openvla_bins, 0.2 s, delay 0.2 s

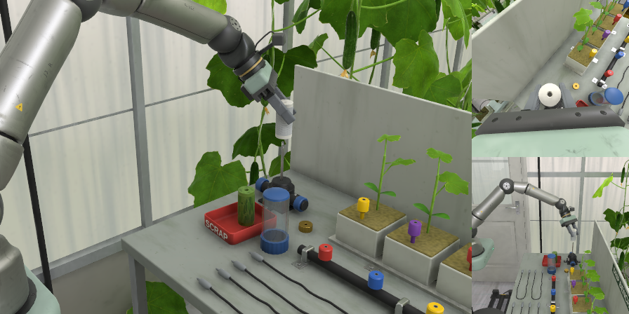R 116 -93 1251, 64 73 24, -13 41 -90, 35. Base. Camera 653, 0 -91 -41

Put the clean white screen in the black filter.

128 133 131 128 128 128 70 128 128 128
